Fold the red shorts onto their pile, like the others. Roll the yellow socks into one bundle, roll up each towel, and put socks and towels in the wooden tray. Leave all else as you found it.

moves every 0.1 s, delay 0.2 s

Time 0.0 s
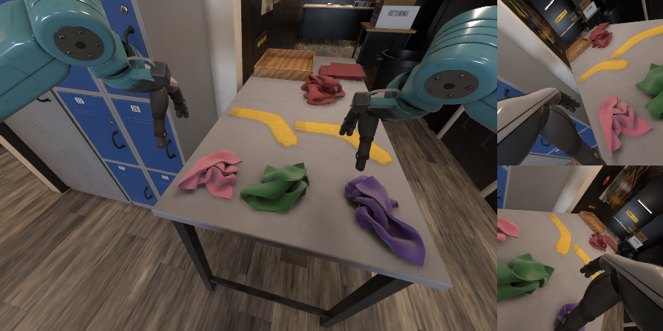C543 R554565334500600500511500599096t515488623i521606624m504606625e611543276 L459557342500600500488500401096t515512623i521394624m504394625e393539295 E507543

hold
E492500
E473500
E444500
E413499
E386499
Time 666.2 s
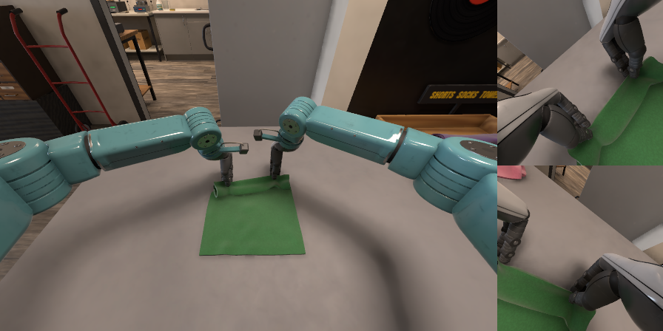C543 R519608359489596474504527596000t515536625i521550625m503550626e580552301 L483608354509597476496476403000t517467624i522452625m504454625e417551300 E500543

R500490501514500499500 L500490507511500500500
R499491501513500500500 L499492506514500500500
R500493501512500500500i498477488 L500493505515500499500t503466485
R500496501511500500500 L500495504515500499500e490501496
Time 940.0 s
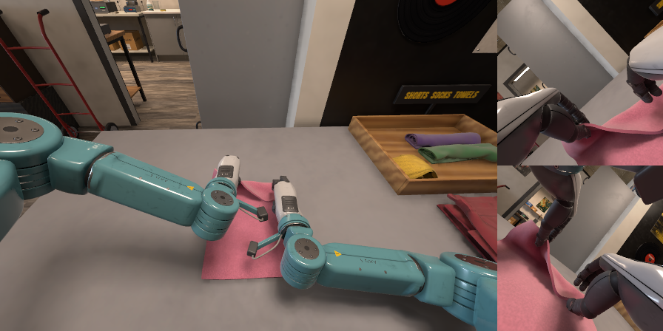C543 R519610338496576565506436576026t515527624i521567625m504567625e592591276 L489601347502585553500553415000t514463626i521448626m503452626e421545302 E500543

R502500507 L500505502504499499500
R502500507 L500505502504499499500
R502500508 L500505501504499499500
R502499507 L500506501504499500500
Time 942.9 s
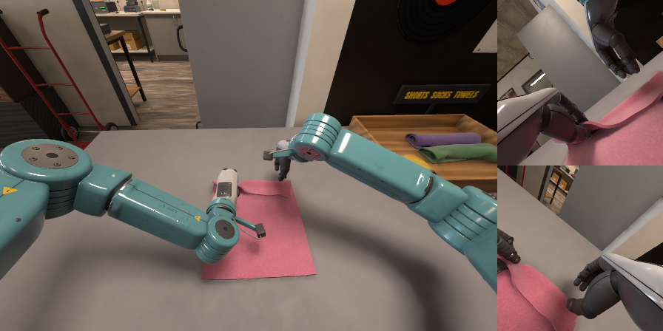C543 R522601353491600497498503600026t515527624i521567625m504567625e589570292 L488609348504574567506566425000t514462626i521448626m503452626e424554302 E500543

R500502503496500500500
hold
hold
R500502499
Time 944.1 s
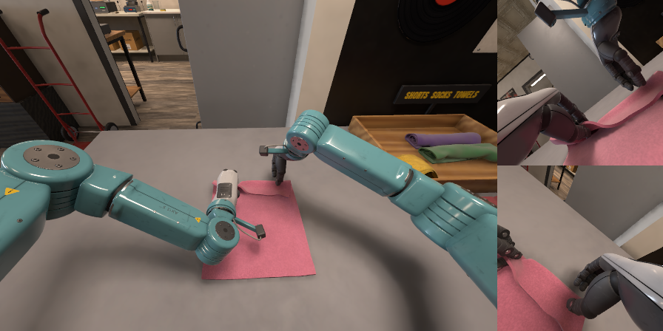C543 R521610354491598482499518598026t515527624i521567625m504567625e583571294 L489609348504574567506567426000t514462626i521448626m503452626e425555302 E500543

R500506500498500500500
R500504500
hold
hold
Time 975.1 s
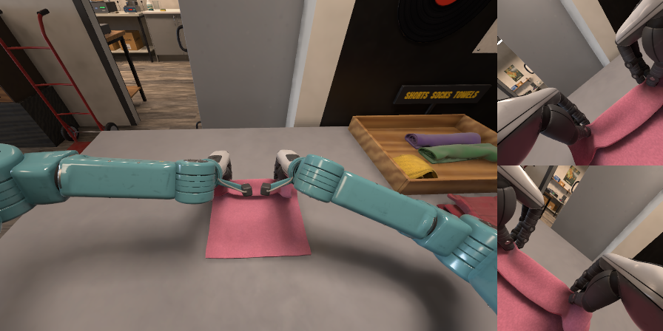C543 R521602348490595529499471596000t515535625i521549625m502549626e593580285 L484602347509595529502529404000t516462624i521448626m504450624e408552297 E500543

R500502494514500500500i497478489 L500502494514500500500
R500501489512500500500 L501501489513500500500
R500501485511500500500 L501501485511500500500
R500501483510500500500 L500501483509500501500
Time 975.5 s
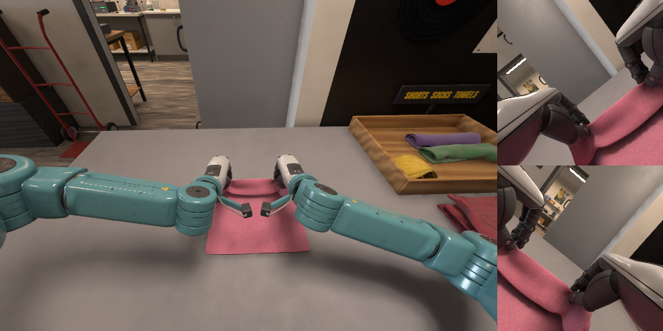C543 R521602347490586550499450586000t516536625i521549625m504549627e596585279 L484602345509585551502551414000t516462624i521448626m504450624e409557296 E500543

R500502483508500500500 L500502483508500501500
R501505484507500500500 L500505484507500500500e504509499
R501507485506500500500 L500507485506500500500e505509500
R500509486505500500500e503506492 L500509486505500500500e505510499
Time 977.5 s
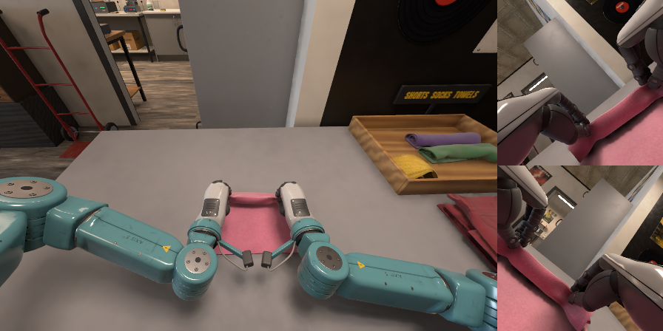C543 R521605334489572569499431572000t515535625i521549625m504549627e599593269 L484604334508571570501570428000t516461624i521447626m504450624e412566295 E500543

R500491505510500500500 L501491505510500500500e502503500
R500495503508500500500 L500495503508500500500e500506498
R500498502505500500500 L500498501505500500500
hold
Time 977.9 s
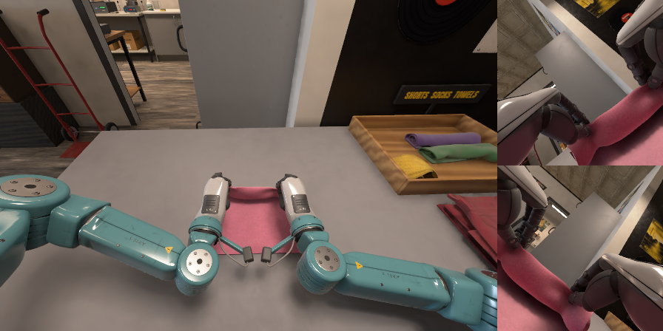C543 R521600337489562578499421562000t515535625i521549625m504549627e598592269 L485599337508561579501579439000t516461624i521447626m504450625e413566295 E500543

hold
hold
R501500500500498500500 L499501500499503500500
R501500500499495500500 L499501500499505500500
R501501500498492500500 L498501500499507500500
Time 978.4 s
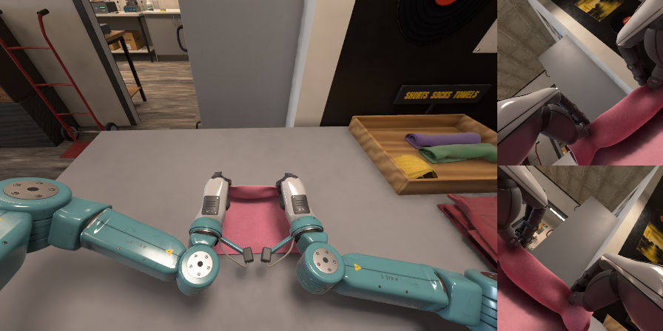C543 R521600338489559580499420560000t516535625i521549625m504549627e599592269 L485599337509559581501581441000t516461624i521447626m504450625e412566295 E500543

R501502500497490500500 L498503501498510500500
R502503500497490500500 L498504501497511500500
R502503500497490500500e517484499 L498505500497511500500
R502504499497489500500 L498505499497510501500
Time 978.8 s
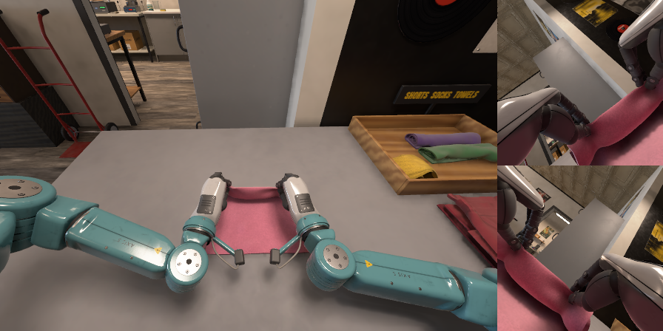C543 R521600338480562576491422562000t516535625i521549625m504549627e605588268 L484600337518561577493579439000t516461624i521447626m504450624e405563293 E500543

R501505498497490499500 L498506498496510501500e487488496
R501507495497491499500 L499507496496509501500
R501506493497492499500 L499507495496508501500
R501506492497495499500 L499506493496505501500
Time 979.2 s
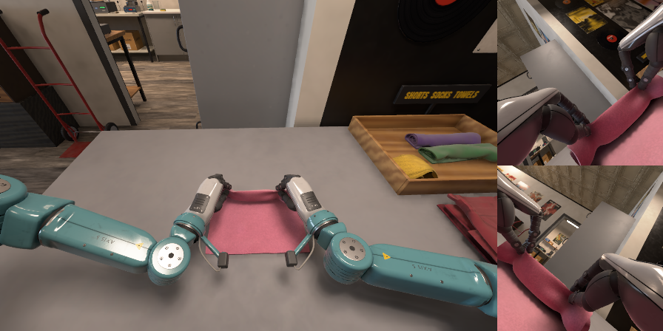C543 R521602337469565569481425563000t516535625i521549625m504549626e611582266 L484602336529565570483576437000t516461624i521447626m504450624e400559291 E500543

R500506492497498499500 L499506492496502501500
R500506492497500499500 L500506492496500501500
R500505492496501499500 L500506492497500501500
R500505491496502499500 L500506492497498501500
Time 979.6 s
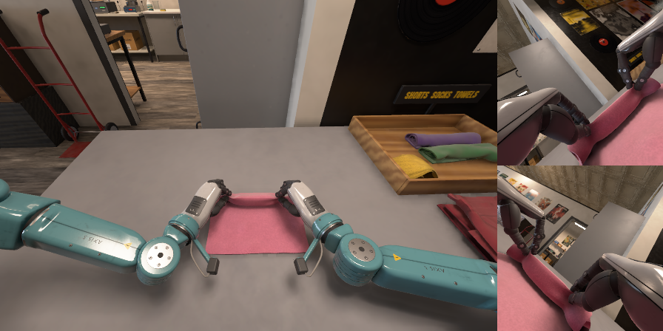C543 R521605333466568564476427565000t516535625i521549625m504548626e613581265 L484605333532569565478572434000t516461624i521447626m504450624e398558290 E500543

R500506492497503498500 L500506492496497502500
R499506494497504499500 L500504494497496501500e507502504
R499504495497504499500 L500503496498495501500
R500503497499503499500 L500502498
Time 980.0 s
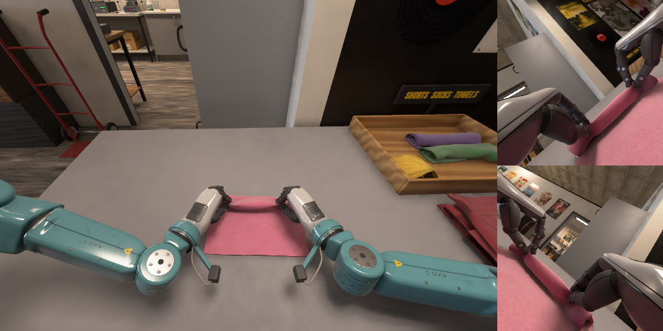C543 R521607330469572562477431569000t516535625i521549625m504549626e612582265 L484608329529573562479568430000t516461624i521447626m504450624e399559290 E500543

hold
hold
hold
R500499500t503532485i498481490m501489493
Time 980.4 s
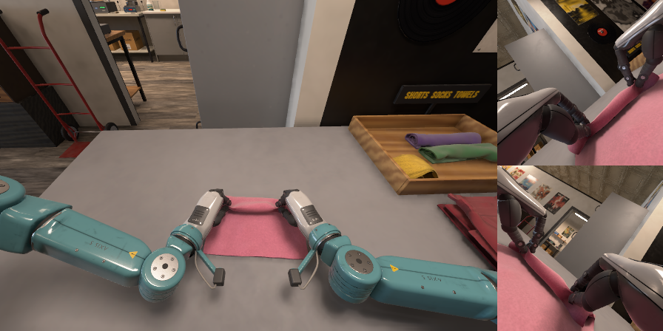C543 R521608328473574562479433571000t516535625i521549625m504549626e611584265 L484609328526574562481567428000t516461624i521447626m504450624e401560291 E500543

R500497500t501518493i499494497m500500497
Rt500500498i500510500m500512500
Rt500493499i500513500m500515500
Rt500491500i500515500m501513499
Ri500509499
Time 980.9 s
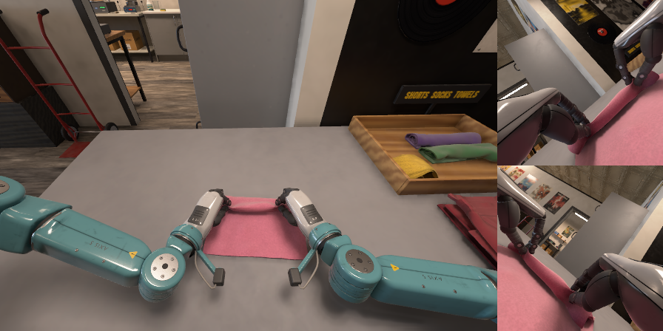C543 R521607328473574562479433571002t515537624i521554626m504554626e611583265 L484609328526574562481567428000t516461624i521447626m504450624e401560291 E500543

Rt500498501i500502500m500502500
Rm500499501
R500500499
R500499495i500499500m500499500
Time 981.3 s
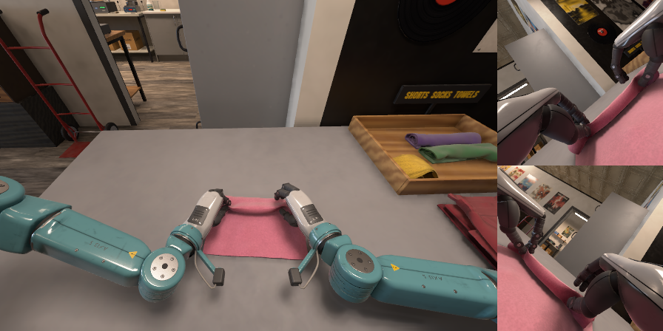C543 R521607328473574562479433571022t515529624i521565625m504565625e611583265 L484608328526574562481567428000t516461624i521447626m504450624e401560291 E500543

R500497490e502498499
R500496488499500500500
R500494489497500500500
R500493491494500500500
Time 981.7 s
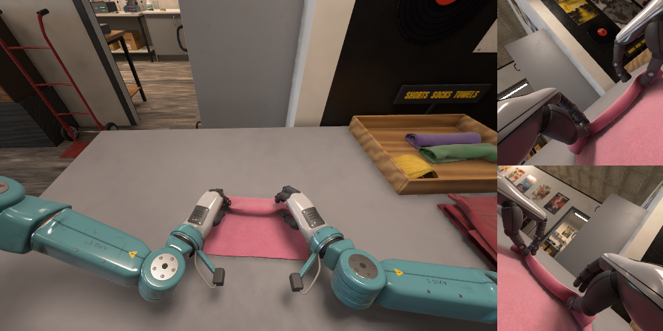C543 R521606325472574561479433571020t515529625i521565626m504564625e612583265 L484609328526574562481567428000t516461624i521447626m504450624e401560291 E500543

R500491494493500501500
R499494496495500500500
R500497499
hold
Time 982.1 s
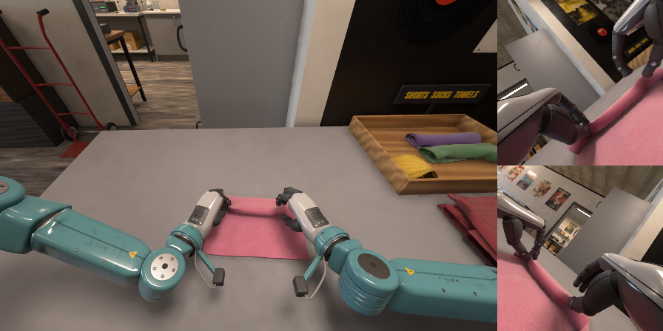C543 R521604322472578555480439576020t515529625i521565626m504564625e612581265 L484609328526574562481567428000t516461624i521447626m504450624e401560291 E500543

hold
R500499500498503500500t500498500i500502500m500502500
R499497501496506499500t500495500i500505500m500505500
R498495502494509499500
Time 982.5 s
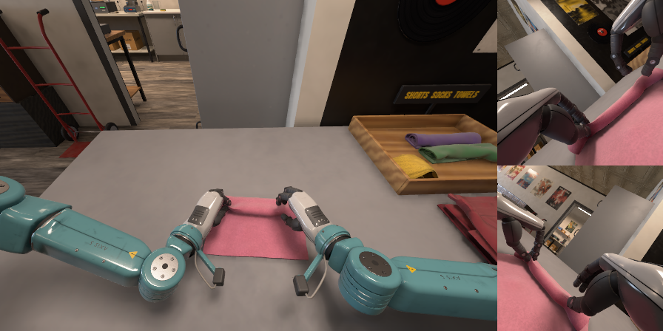C543 R521603322473579555480440577021t515529625i521565626m504564625e612581266 L484609328526574562481567428000t516461624i521447626m504450624e401560291 E500543

R499494503492511498500
R499493503490511498500
R499493504490511498500e477500521
R499494506489510498500
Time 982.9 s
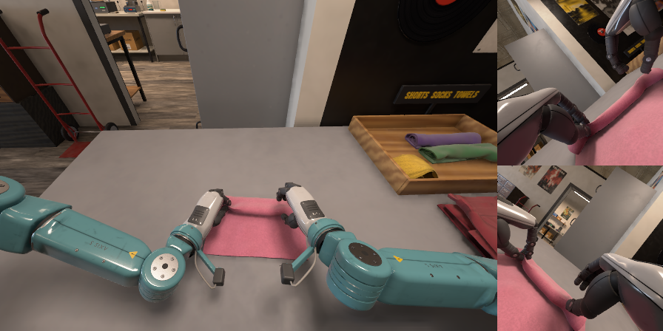C543 R521601322483586548492450586030t515524625i521569626m504569625e604584273 L484609328526574562481567428000t516461624i521447626m504450624e401560291 E500543

R499495508487508498500
R499497509486505498500
R500498510486503499500
R500498511485501500500
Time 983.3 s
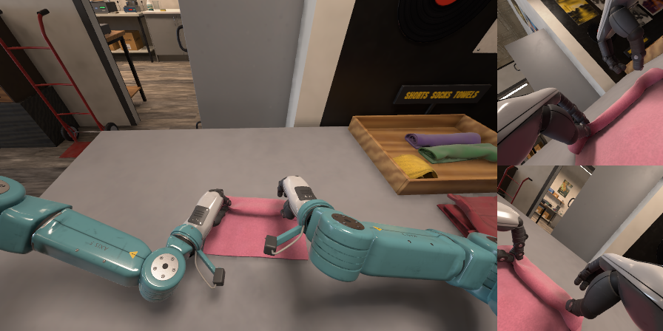C543 R521600325490593535501465594030t515524625i521570626m504569625e597583279 L484609328526574562481567428000t516461624i521447626m504450624e401560291 E500543

R500499513485500500500
R500499515485500500500
R501500517485500501500
R501500518485500501500
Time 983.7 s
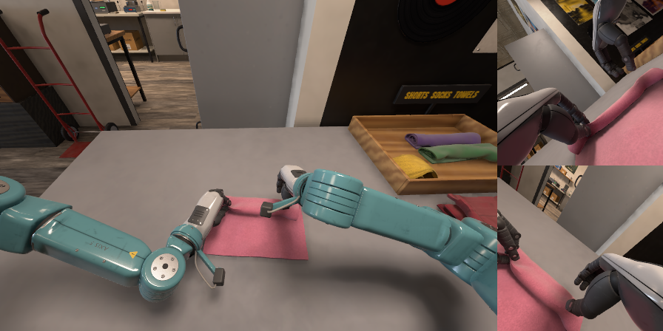C543 R521599329491599513502487599030t515524625i521570626m504569625e593580284 L484609328526574562481567428000t516461624i521447626m504450624e401560291 E500543

R500500518486500500500e491488512
R500500514488500500500
R500501510492500501500
R500501505496500501500
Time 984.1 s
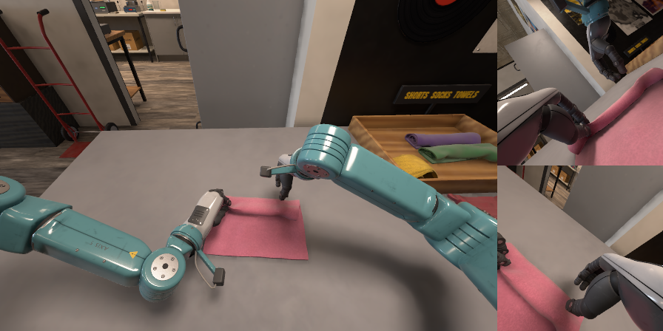C543 R521599336490599489502511599030t515524625i521570626m504569625e589575290 L484609328526574562481567428000t516461624i521447626m504450624e401560291 E500543

R500500502
hold
hold
R502502500500501499500i500499500
R503504499
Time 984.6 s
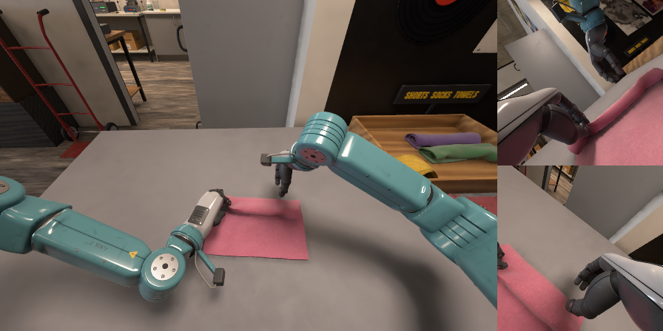C543 R521600337489598486502515599030t515524625i521570626m504569625e588575291 L484609328526574562481567428000t516461624i521447626m504450624e401560291 E500543

R503507499500501500500
R504509498500501500500
R504510498500501500500t500501500
R504510499501502500500
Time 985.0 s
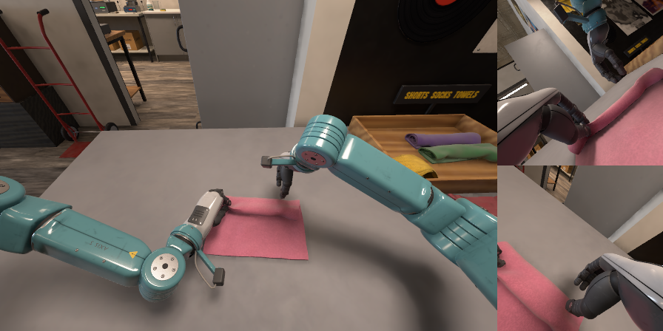C543 R522602337490598486503515599030t515524625i521569626m504569625e589576289 L484609328526574562481567428000t516461624i521447626m504450624e401560291 E500543

R504510499
R503510499
R501510499
R500510499501500499500
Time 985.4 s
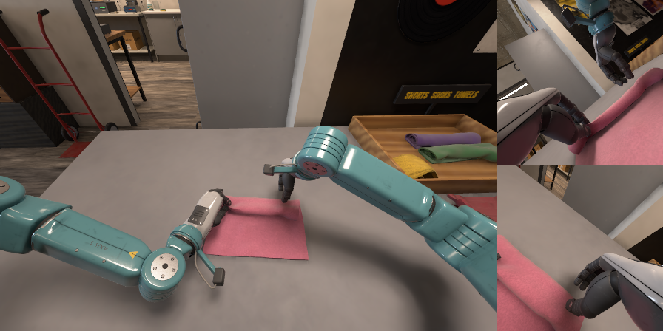C543 R524606337490599487505514599029t515525625i521569626m504569625e590578287 L484609328526574562481567428000t516461624i521447626m504450624e401560291 E500543

R500510499
R500510499502500500500
R500509499502500500500
R500507499502500500500
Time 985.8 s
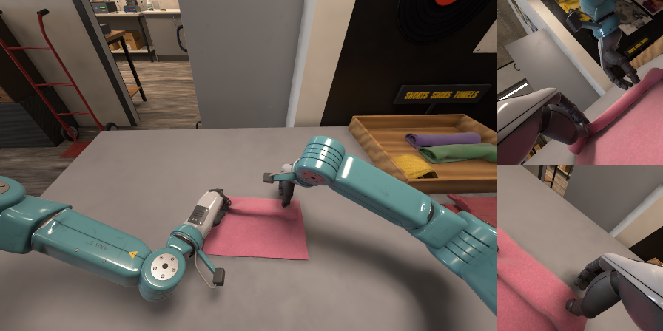C543 R524610336490599488506513599029t515525625i521569626m504569625e591580286 L484609328526574562481567428000t516461624i521447626m504450624e401560291 E500543

hold
hold
R501503500497500500500t500503500i500497500m500497500
R501503499495500500500t500505500i500494500m500495500
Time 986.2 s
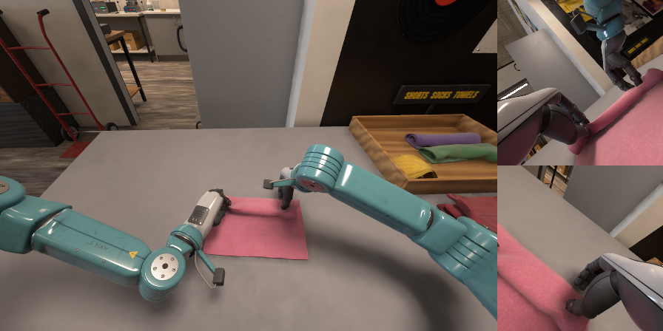C543 R524612336490599490506510599029t515525625i521569626m504569625e591581285 L484609328526574562481567428000t516461624i521447626m504450624e401560291 E500543

R500503499494500500500t500505500m500495500
R500502500494500500500t499505500i500494500m500494500
R500502500494500500500t499505500i500494500m500494500
R500502499493500500500t499506500i500494500m500494500
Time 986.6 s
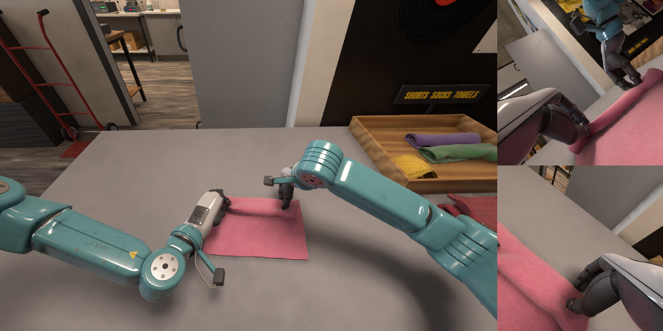C543 R524612336490598483505518598021t516528625i521563626m504565626e590580286 L484609328526574562481567428000t516461624i521447626m504450624e401560291 E500543

R500502499493500500500t500507500i500494500m500494500
R501502499494500500500t500507499i500493499m500494499
Rt500503499i500492499m500493499
R500502500499500500500i500492499m500493499
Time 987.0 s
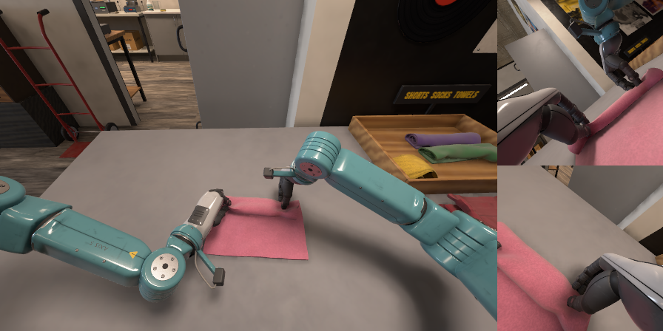C543 R524612335490596474505527596012t515531626i521558626m504559626e588579288 L484609328526574562481567428000t516461624i521447626m504450624e401560291 E500543

Ri500492499m500494499
Ri500493498m500493499
Rt500505499m500493499
Rt500511497i499495498m500497498
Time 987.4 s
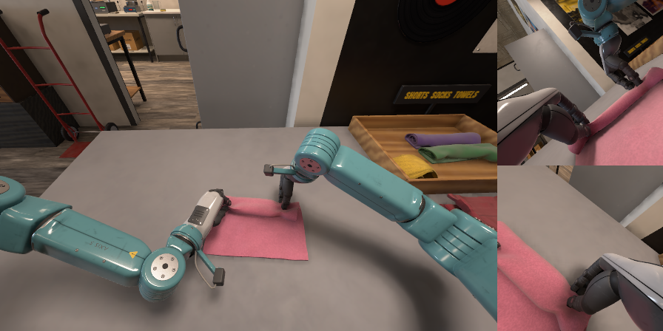C543 R524612335489595472506529596009t515529625i522552626m504553626e588579288 L484609328526574562481567428000t516461624i521447626m504450624e401560291 E500543

Rt502523493i498487495m501495496
Rt503534486i497480490m501491494
Rt504535485i497477489m501490495 Lm501509495
L500498500t502477490i498516492m501504497
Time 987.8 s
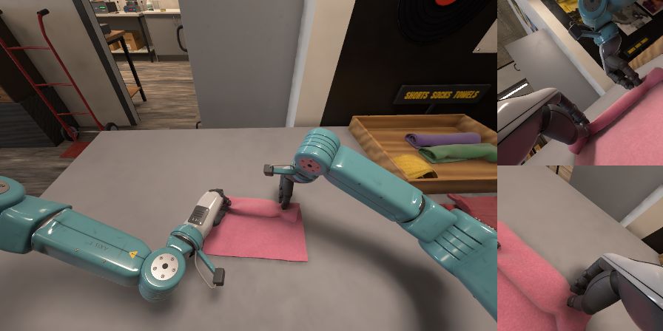C543 R524612335489595472506529596003t515532625i522550626m504550625e588579288 L484609328526574562481567428000t516461624i521447626m504450624e401560291 E500543

R500501499 L500497499t500495497i499499499m501494500
Rt503534485 L500497499t499508500i500491499m501487501
Lt500511500i502489499m500487501
Ri497477488 Lt500512501i501490499m500490501
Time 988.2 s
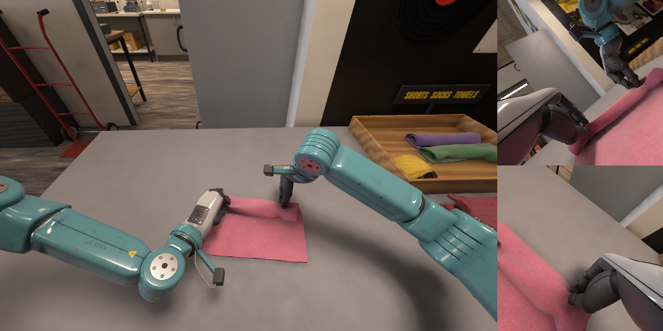C543 R524612335489595472506529596000t516534625i521549625m507548625e588579288 L484608328526574562481567428000t515461624i520445626m504448624e400560291 E500543

Lt500505501i501495500m500496501
Li500499500m500499500
Lt500499500i500501500m500501500
hold
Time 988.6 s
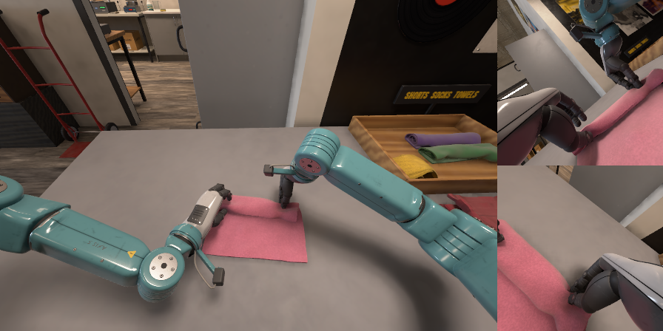C543 R524612335489595472506529596000t516534625i522549625m507549625e588579288 L484608328526574562481567428021t515471625i521435625m504435625e400560291 E500543

hold
L500499495
L500498490
L500496489499500500500
L500494490497500500500
L500492491495500500500
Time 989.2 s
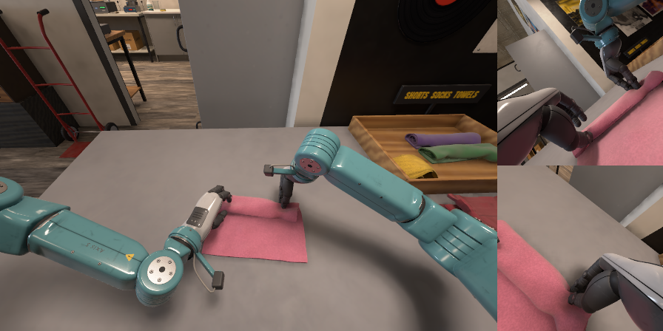C543 R524612335489595472506529596000t516534625i522549625m507549625e588579288 L484607325526574562481567428021t515471624i521435625m504435625e400561290 E500543

L500491493493500500500
L500494496495500500500e499491502
hold
hold
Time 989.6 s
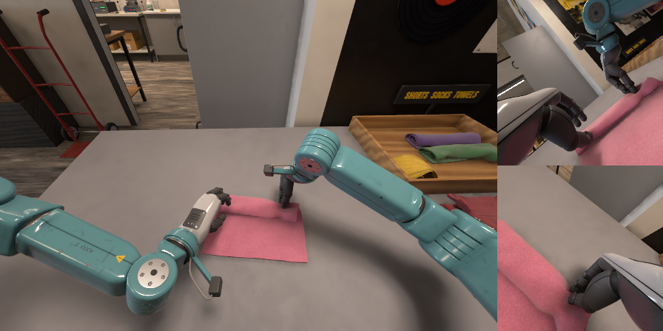C543 R524612335489595472506529596000t516534625i522549625m507549625e588579288 L484604322526578557481562423021t515471624i521435625m504436625e399558290 E500543

hold
L499498501497498501500t500503500i500497500m500497500
L499496501495495501500t500504500i500496500m500496500
L499493502493493501500m500496500
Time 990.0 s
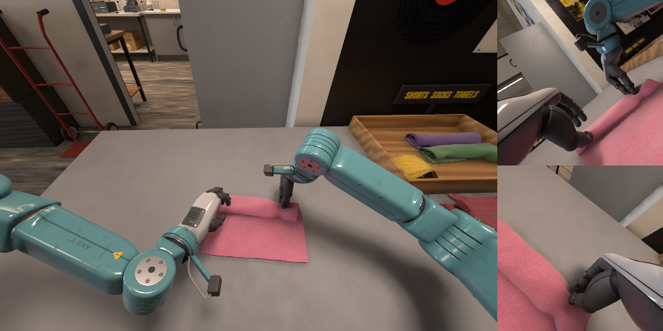C543 R524612335489595472506529596000t516534625i522549625m507549625e588579288 L484604321525579555482560422021t515471624i521435625m504435625e399557291 E500543

L499492504491492502500
L499492505489492503500
L498493506488493503500e507486506
L498494507488494502500e505484505
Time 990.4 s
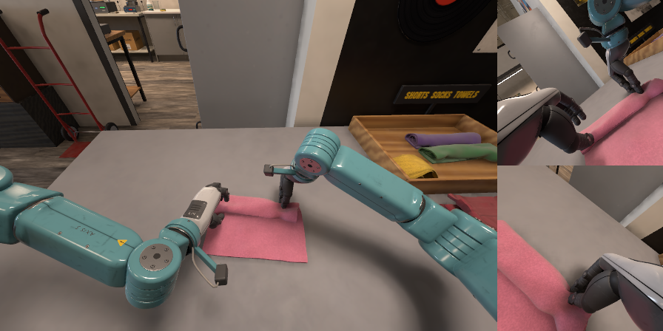C543 R524612335489595472506529596000t516534625i522549625m507549625e588579288 L483601322518586548489550414029t515475624i521431625m504431626e402554293 E500543

L499495508487495502500
L500497510486497502500
L500498511486499502500
L500500513486500501500
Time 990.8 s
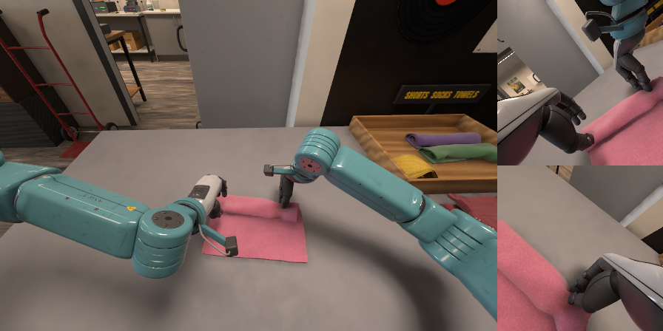C543 R524612335489595472506529596000t516534625i522549625m507549625e588579288 L482599324512593534495535406029t515475624i521431625m504431626e403549295 E500543

L501500515486500501500
L501500517486500501500
L500501518486500500500
L500502519486500500500e506492503
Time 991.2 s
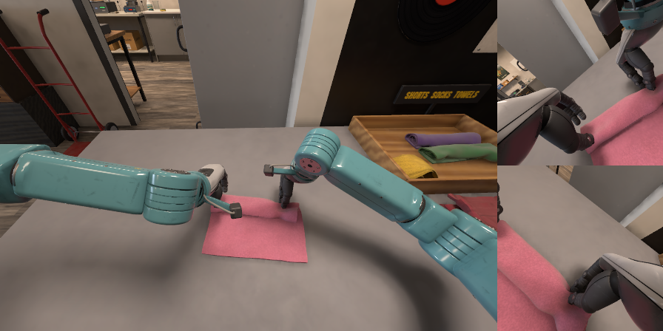C543 R524612335489595472506529596000t516534625i522549625m507549625e588579288 L482599329510599513495514401029t515475624i521431625m504431626e403545295 E500543

L500502520487500500500e509492504
L501502517490500500500
L500502512493500500500
L500502506496500500500
